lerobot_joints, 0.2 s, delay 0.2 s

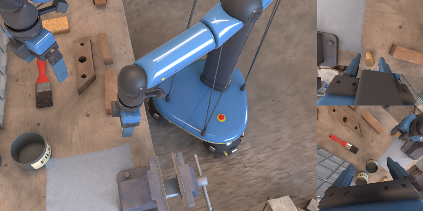R joints 0 49 65 0 -114 0, 683 -216 294, 0 0 -100, 0 100 0, 94. L joints -24 40 41 3 -72 -22, 627 -42 70, 12 -12 -99, -71 -71 0, 55. Torso joints 818. Camera 902 242 880, -41 -25 -87, -55 84 2
{"right_j1.pos": 0.0, "right_j2.pos": 48.9, "right_j3.pos": 65.3, "right_j4.pos": 0.0, "right_j5.pos": -114.2, "right_j6.pos": 0.0, "right_grip.pos": 100, "left_j1.pos": -24.1, "left_j2.pos": 39.7, "left_j3.pos": 41.4, "left_j4.pos": 3.5, "left_j5.pos": -71.9, "left_j6.pos": -21.8, "left_grip.pos": 59, "t1.pos": 817.8}

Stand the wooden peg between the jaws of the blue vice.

{"right_j1.pos": 0.0, "right_j2.pos": 48.9, "right_j3.pos": 65.3, "right_j4.pos": 0.0, "right_j5.pos": -114.2, "right_j6.pos": 0.0, "right_grip.pos": 100, "left_j1.pos": -24.1, "left_j2.pos": 40.1, "left_j3.pos": 40.0, "left_j4.pos": 3.5, "left_j5.pos": -70.8, "left_j6.pos": -21.9, "left_grip.pos": 16, "t1.pos": 817.8}
